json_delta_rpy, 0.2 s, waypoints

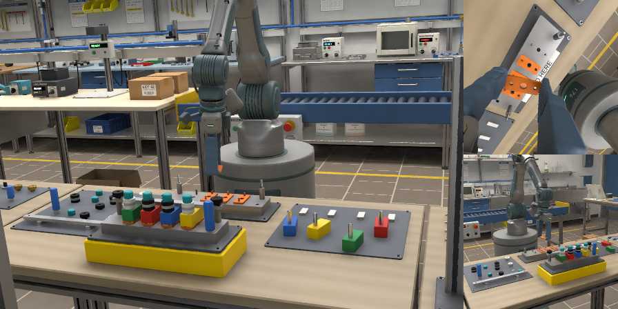R 407 -68 116, -13 -7 -99, -98 -13 14, 58. Base. Camera 1765 272 496, -95 -20 -25, -19 98 -6

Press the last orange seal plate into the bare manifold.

{"arm": {"position": {"x": -9.2, "y": -47.5, "z": -18.1}, "rotation": {"roll": 2.1, "pitch": 0.6, "yaw": -13.0}, "grip": 0.54}, "base": {"forward": -0.1, "left": 0.0, "turn_left": 0.0}}
